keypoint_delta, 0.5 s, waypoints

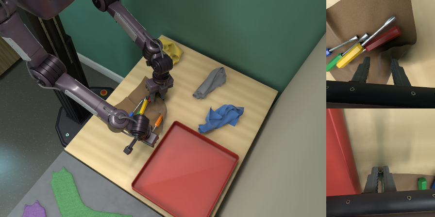R -46 1129 466, 9 99 13, -87 2 49, 9. L -2 1117 672, -9 99 -15, 88 15 46, 41. Base. Camera 1957, 2 88 48, 100 -2 0

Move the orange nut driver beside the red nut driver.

R500500500492500505508499496 L500518499499499500499499500 B500500500
